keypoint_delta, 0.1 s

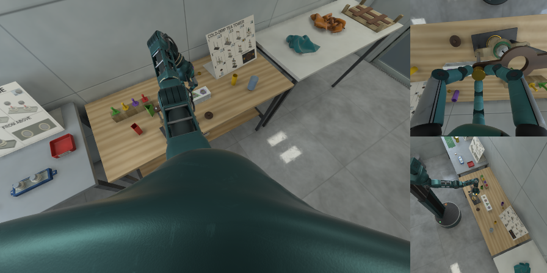R -97 589 538, 0 100 0, -100 0 6, 26, tips 0 -21 151, 19 11 152, -18 11 152. Base. Camera 883, 0 90 43, 100 0 0

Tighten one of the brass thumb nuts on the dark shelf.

R499500500504500515496500485t500497500i503501500m497502500 B500500500
